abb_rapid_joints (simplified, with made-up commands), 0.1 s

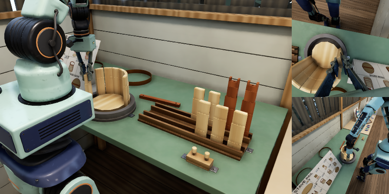R joints -4 33 38 121 -35 37 40, 358 242 153, 0 0 -100, -45 90 0, 14. Torso joints 436. Base. Camera -274 -572 545, 71 54 -45, 60 -80 -1
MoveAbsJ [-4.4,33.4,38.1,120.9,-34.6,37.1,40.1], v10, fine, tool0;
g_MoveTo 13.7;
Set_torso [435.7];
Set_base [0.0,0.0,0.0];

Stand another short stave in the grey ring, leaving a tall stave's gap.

MoveAbsJ [-4.6,33.9,38.0,120.5,-34.6,37.6,40.0], v20, fine, tool0;
g_MoveTo 41.9;
Set_base [0.0,0.1,0.0];
